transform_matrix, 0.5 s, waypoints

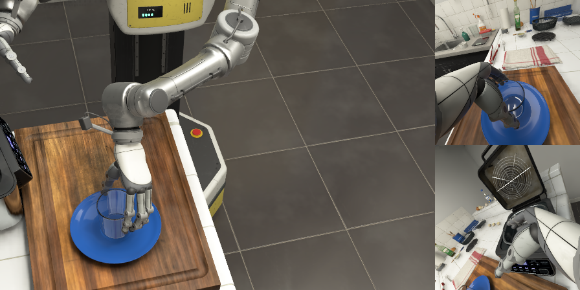R 474 -458 252, 92 19 -34, 20 -98 -3, 104, tips 9 -10 133, 25 112 135, 7 113 135, -11 113 131. L 748 -259 109, 13 -35 -93, -94 -34 0, 95, tips 10 4 134, 25 -107 135, 7 -106 136, -11 -107 132. Camera 1584 -385 1288, -61 25 -75, 28 96 9
right matrix: 0.336 0.196 0.921 0.474 0.043 -0.980 0.193 -0.458 0.941 -0.025 -0.338 0.252; gripper: 0.104; thumb: 0.009 -0.010 0.133; index: 0.025 0.112 0.135; middle: 0.007 0.113 0.135; ring: -0.011 0.113 0.131
left matrix: 0.315 -0.941 0.127 0.748 -0.875 -0.339 -0.346 -0.259 0.369 -0.003 -0.930 0.109; gripper: 0.095; thumb: 0.010 0.004 0.134; index: 0.025 -0.107 0.135; middle: 0.007 -0.106 0.136; ring: -0.011 -0.107 0.132

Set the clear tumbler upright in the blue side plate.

right matrix: 0.335 0.196 0.922 0.474 0.044 -0.980 0.192 -0.457 0.941 -0.024 -0.337 0.252
left matrix: 0.316 -0.941 0.125 0.725 -0.875 -0.339 -0.345 -0.228 0.366 -0.001 -0.930 0.190; gripper: 0.104; thumb: 0.009 0.011 0.133; index: 0.025 -0.113 0.135; middle: 0.007 -0.113 0.136; ring: -0.011 -0.113 0.132
